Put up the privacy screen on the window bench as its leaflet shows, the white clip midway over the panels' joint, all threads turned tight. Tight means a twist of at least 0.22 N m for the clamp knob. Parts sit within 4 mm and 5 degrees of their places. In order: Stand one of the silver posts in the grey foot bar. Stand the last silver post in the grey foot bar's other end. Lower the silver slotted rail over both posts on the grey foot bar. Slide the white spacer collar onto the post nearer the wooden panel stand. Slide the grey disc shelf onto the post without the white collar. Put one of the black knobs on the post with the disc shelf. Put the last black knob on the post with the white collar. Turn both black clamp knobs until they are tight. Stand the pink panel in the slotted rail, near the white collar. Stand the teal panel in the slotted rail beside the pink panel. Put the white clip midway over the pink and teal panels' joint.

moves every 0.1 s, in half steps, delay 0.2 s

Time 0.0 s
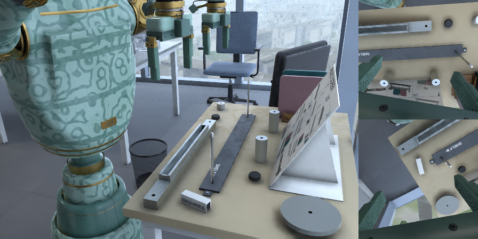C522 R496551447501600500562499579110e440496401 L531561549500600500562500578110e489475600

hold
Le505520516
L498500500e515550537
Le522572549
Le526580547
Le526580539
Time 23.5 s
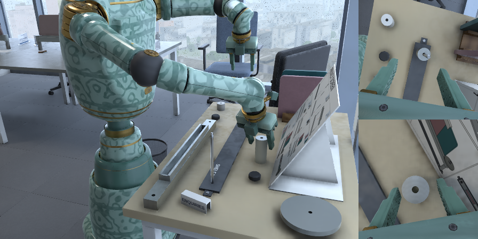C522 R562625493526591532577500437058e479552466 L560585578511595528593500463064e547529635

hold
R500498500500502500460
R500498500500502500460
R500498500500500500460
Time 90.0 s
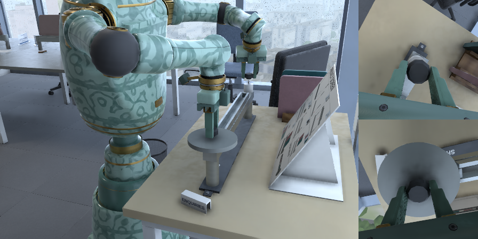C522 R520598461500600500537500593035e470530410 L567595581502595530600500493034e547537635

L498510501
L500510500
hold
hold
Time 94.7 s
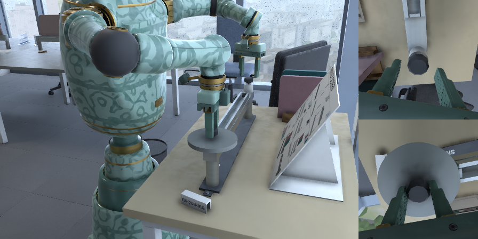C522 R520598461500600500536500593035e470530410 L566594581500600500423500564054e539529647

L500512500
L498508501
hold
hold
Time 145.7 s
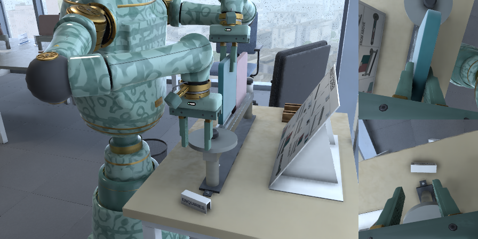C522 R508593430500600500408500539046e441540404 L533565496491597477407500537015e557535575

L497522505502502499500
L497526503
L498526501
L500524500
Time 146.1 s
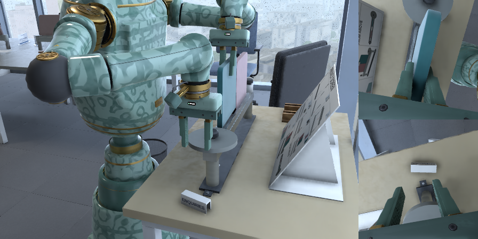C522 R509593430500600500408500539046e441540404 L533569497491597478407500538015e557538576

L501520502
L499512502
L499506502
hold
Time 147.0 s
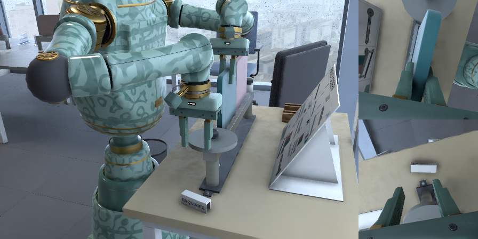C522 R509593430500600500408500539046e441540404 L533574497491597478407500538015e556542576

R505532490496548514500 L502472508500498500500
R507536489494558516500 L508452514498492501500
R505538490493560519500 L517436522497480503500
R503538491494560521500 L531434534493458506500
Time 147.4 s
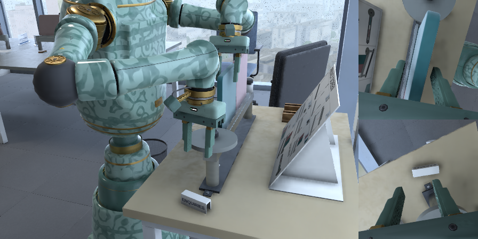C522 R509597429494600498420496559046e444542404 L533572498491597478407500537041e557540577

R504538493496560520500 L549446546493438511500
R505536496498560520500 L565464558491424511500
R507534496496560520500 L575480567490418509514
R507534496496560522500 L578496571490416509500
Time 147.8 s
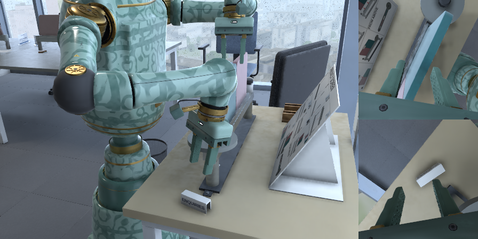C522 R510605426479598501454489588046e452548407 L540559504494596472401497510041e559531587

R506536498499558523500 L576506571492418509500
R506534500500558527500 L570514567494418508500
R507534504500556529500 L564518560496416507500
R507536510500556529500 L556522554496416507500
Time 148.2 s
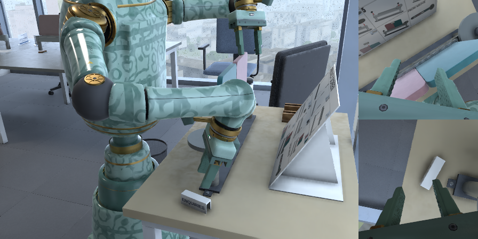C522 R512613426466593512498487599046e459553410 L556558519507593465413489453055e559528607

R503538518501554531500 L550522550496416507500
R501540523502548533500 L544522547496416507500
R500540527502540533500 L540524544498416507500
R499532523502526527500 L537524541498416507500
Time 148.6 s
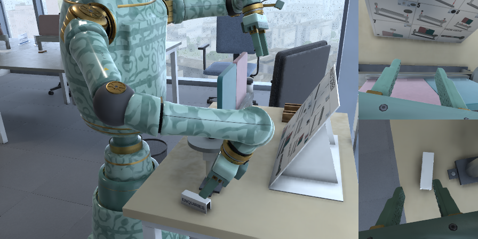C522 R513621428454584529541490591046e467559416 L568562530521593470456482412055e556527617

R496522516501514516500 L535524540496416507500
R497510505498506507500 L532522538495416506500
R498502501499502502500 L530522539495414506500
L528520538495416506500
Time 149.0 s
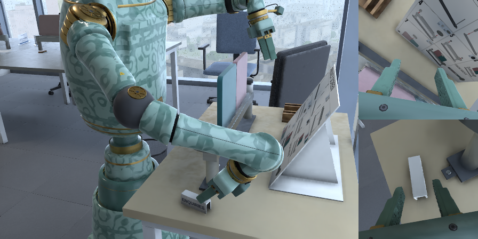C522 R513628433446574541560499580046e475563422 L577567539530594484515479404055e555524620

L527520536496416507500
L525518534496416507500
L525518534495416506500
L522516533495416506500
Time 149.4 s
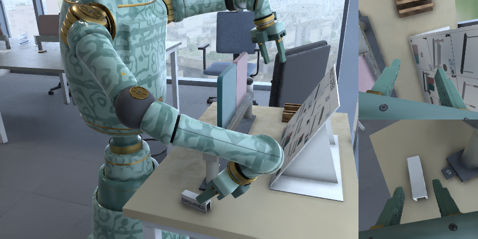C522 R513628433446573541561500580046e475563423 L583572547530595500569478431055e555521619

L522516533493416506500
L522516531493416506500
L521516529493416506500
L521514527493416504500
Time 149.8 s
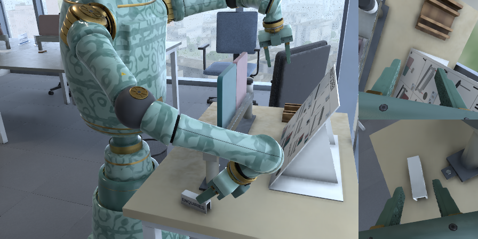C522 R513628433446573541561500580046e475563423 L588576553523597511595480477055e556518616

L521512527493416504500
L518512526493416504500
L518512524495418504500
L517512522495418504500
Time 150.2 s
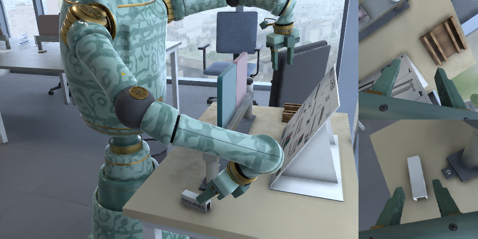C522 R513628433446573541561500580046e475563423 L593580559508598516588485545055e556517615

L517512522493416504500
L517512522493416504500
L516510520493418504500
L518508518493418504500
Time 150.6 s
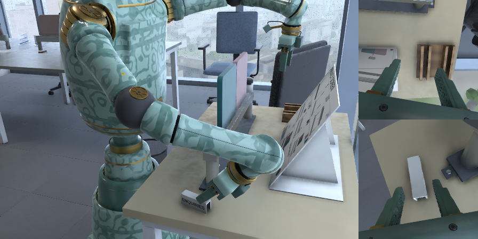C522 R513628432446573541561500580046e475563423 L597582564495599513547491588055e556517614

L518508518493416504500
L518510518493416504500
L520508517493416504500
L519506515493416504500
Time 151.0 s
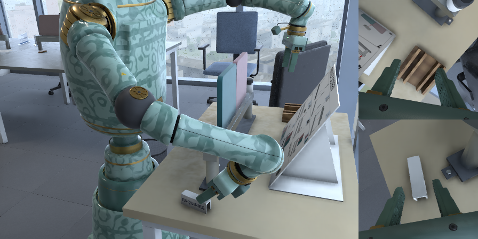C522 R513628433446573541561500580046e475563423 L601585568487599502488496599055e556517616

L521504515491418505500
L522504516491420505500
L521504515491426505500
L516502510494444502500
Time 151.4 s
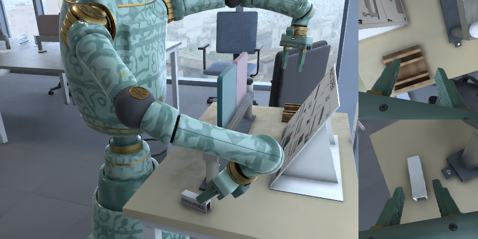C522 R513628433446573541561500580046e475563423 L605586571486598490439499579055e555518619

L511500507496464501500
L505498503498482501500
hold
hold
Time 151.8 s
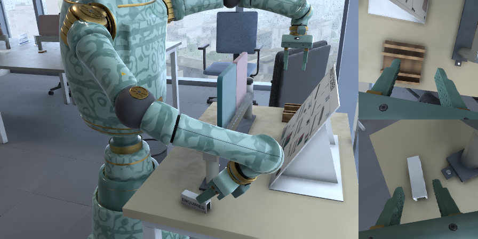C522 R513628433446573541561500580046e475563423 L609587573491597478408500540055e554519623

R495504504
R490510507
R483518512
R477522513
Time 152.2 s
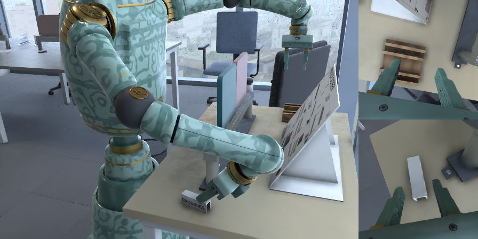C522 R513628433446573541561500580046e475563423 L609587573491597478407500538055e554519623

R475526514
R479524515
R483520513
R486516510
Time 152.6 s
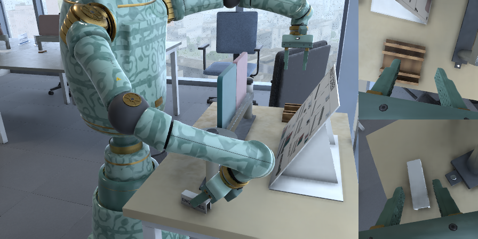C522 R508633435446573541561500580046e471567422 L609587573491597478407500538055e554519623

R490512507
R493508504
hold
R498500501
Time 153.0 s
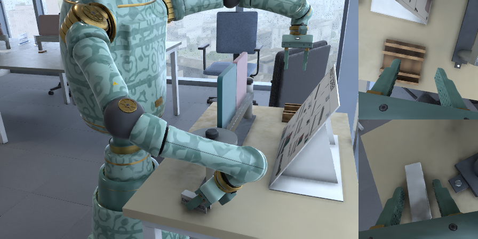C522 R505637438446573541561500580046e468569423 L609587573491597478407500538055e554519623

R498500501500500500460
R498500501500500500460
R500498500500500500466
hold
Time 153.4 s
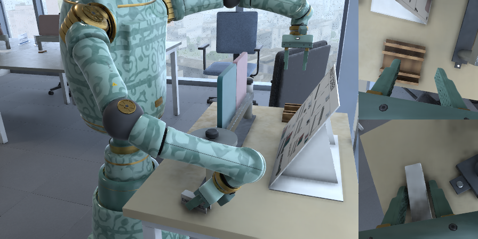C522 R505638438446573541561500579023e468570423 L609587573491597478407500538055e554519623

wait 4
R505492496
R512482490499498498500
R526464475501490496500
R535448462502480493500
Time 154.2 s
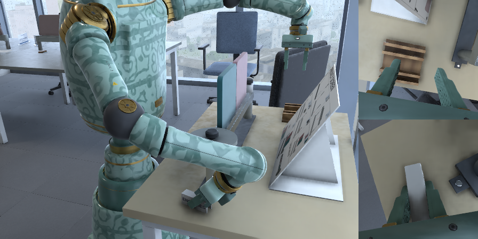C522 R506637437446573541561500580024e468569422 L609587573491597478407500538055e554519623

R543438456503462489500
R542438458504448484500
R536440468503442482500e537434491
R532444480504440484500e529432491
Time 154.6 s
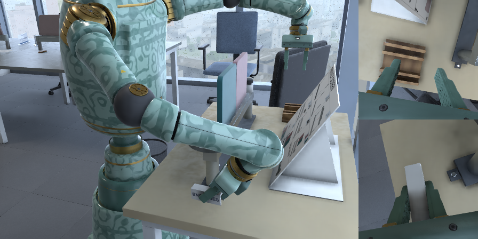C522 R512628431444576534548496588024e475561421 L609587573491597478407500538055e554519623

R526448490502438487500
R523450499502438487500
R521452506503438489500
R521452513503438489500
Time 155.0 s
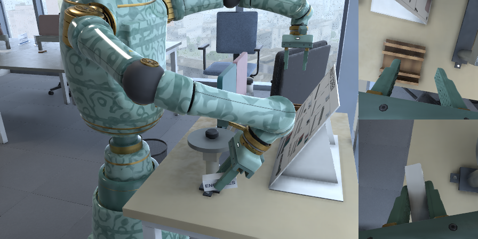C522 R520614426444582507499491600024e482548420 L609587573491597478408500538055e554519623

R520452519503438491500
R519452521503438491500e507448496
R518452524503438491500e505446496
R516450526504438493500
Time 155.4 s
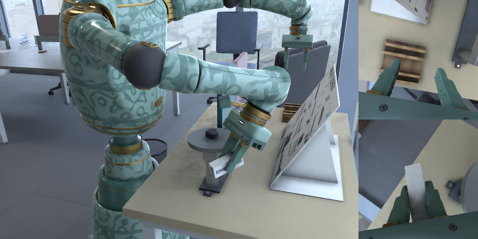C522 R525604429452587485455491589024e483539418 L609587573491597478408500538055e554519623

R517450528504438493500
R519450530504438493500
R518450532505438494500
R517450535505438494500
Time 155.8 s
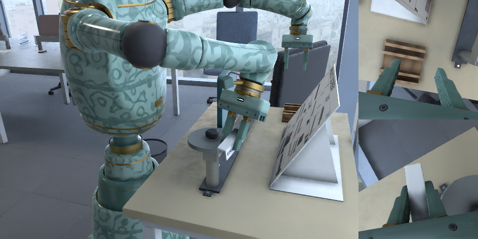C522 R529594434469590468419493559024e484529418 L609587573491597478408500538055e554519623

R517450537505438494500
R517450537503438495500
R518450538503438495500
R516452541501438496500
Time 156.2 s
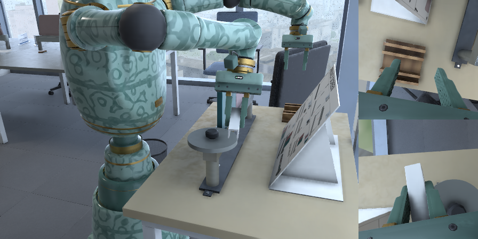C522 R533584441489592461401496517024e483521418 L609587573491597478408500538055e554519623

R515452542501438496500
R515454542501438496500
R515458543503438495500
R515460543501436496500
